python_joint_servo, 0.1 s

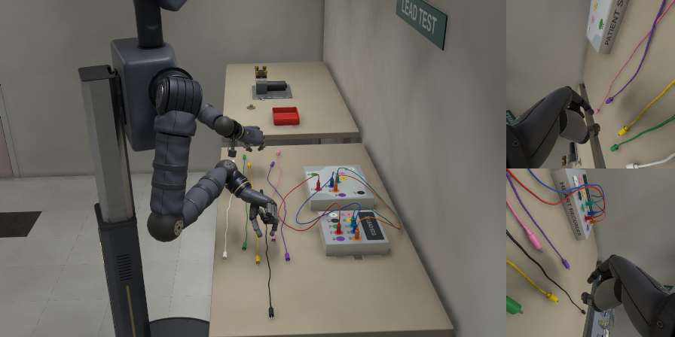R joints -17 15 -39 120 -58 -104 38, 291 -247 94, -17 -65 -74, 93 -35 10, 10, tips 15 29 125, 15 65 125, 6 44 74, -10 40 66, -21 40 59. L joints 25 58 -69 112 -15 -70 49, 470 348 92, 24 62 -74, -96 28 -7, 10, tips 15 -29 124, 15 -65 126, 6 -43 74, -10 -41 66, -21 -39 59. Torso joints 830. Base. Camera -218 -1632 1008, 29 85 -43, 94 -34 -2
right.servo_j([-0.298, 0.265, -0.681, 2.094, -1.011, -1.807, 0.663])
right.gripper.move(0.010)
right.move_thumb(0.015, 0.029, 0.125)
right.move_index(0.015, 0.065, 0.125)
right.move_middle(0.006, 0.044, 0.074)
right.move_ring(-0.010, 0.040, 0.066)
right.move_little(-0.021, 0.040, 0.059)
left.servo_j([0.433, 1.016, -1.207, 1.961, -0.264, -1.226, 0.853])
left.gripper.move(0.010)
left.move_thumb(0.015, -0.029, 0.124)
left.move_index(0.015, -0.065, 0.126)
left.move_middle(0.006, -0.043, 0.074)
left.move_ring(-0.010, -0.041, 0.066)
left.move_little(-0.021, -0.039, 0.059)
torso.move(0.830)
base.move(0.000, 0.000, 0.000)

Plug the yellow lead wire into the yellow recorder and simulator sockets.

right.servo_j([-0.361, 0.209, -0.685, 1.961, -1.140, -1.753, 0.635])
left.servo_j([0.378, 1.000, -1.261, 1.859, -0.445, -1.236, 0.883])
left.move_index(0.015, -0.065, 0.125)
